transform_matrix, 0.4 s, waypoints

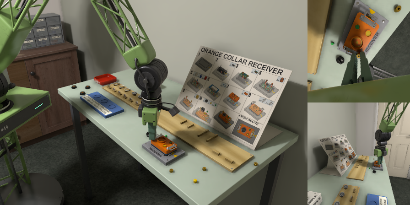R 799 9 861, 0 0 -100, 18 -98 0, 10. Camera 1069 -729 1410, -30 84 -46, 94 33 -1
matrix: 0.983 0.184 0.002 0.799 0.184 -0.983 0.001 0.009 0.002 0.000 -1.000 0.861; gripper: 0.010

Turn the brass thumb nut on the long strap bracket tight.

matrix: 0.984 0.178 0.002 0.799 0.178 -0.984 0.000 0.009 0.002 0.000 -1.000 0.860; gripper: 0.025
